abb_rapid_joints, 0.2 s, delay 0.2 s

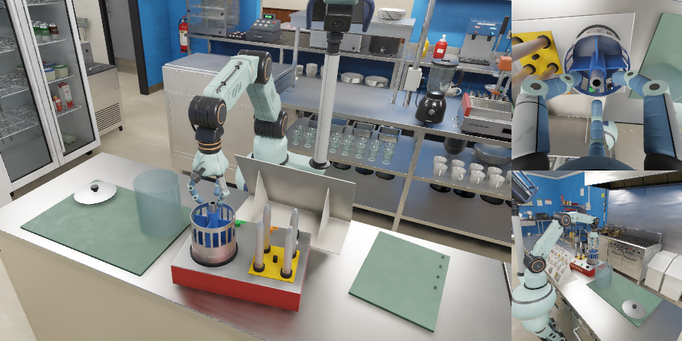R joints -6 30 66 0 79 119, 578 61 280, 0 1 -100, -40 -92 -1, 48, tips 0 -32 147, 28 16 147, -28 16 147. Torso joints 318. Base. Camera 1289 492 852, -79 -34 -50, -41 91 3
MoveAbsJ [-5.7,30.1,66.4,0.4,79.3,119.0], vmax, fine, tool0;
g_MoveTo 47.9;
Set_thumb [0.0,-32.0,146.6];
Set_index [27.7,16.0,146.8];
Set_middle [-27.5,16.1,146.7];
Set_torso [317.6];
Set_base [0.0,0.0,0.0];

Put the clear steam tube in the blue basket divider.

MoveAbsJ [-5.1,29.6,65.9,0.5,80.3,118.4], vmax, fine, tool0;
g_MoveTo 88.5;
Set_thumb [0.0,-56.0,146.6];
Set_index [48.7,28.0,146.8];
Set_middle [-48.5,28.1,146.7];
Set_base [-0.1,-0.2,0.0];
